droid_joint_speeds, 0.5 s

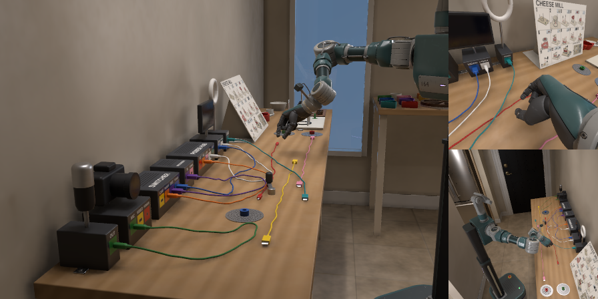R joints 93 72 -121 125 -150 86 -17, 483 -354 83, 50 4 -86, 7 -100 0, 12, tips 15 28 125, 15 66 126, 6 43 74, -10 41 66, -21 39 60. Torso joints 739. Base. Camera 1442 1216 454, -40 -89 -23, -91 42 -2

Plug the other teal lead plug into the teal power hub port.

[-0.08, -0.68, 0.13, -0.18, 0.08, 0.02, 0.00, 0.88, 0.000, 0.000, 0.000, 0.000, 0.000, 0.000, 0.000, 0.000, 0.000, 0.000, 0.000, 0.000, 0.000, 0.000, 0.000, 0.000, 0.000, 0.000, 0.000]
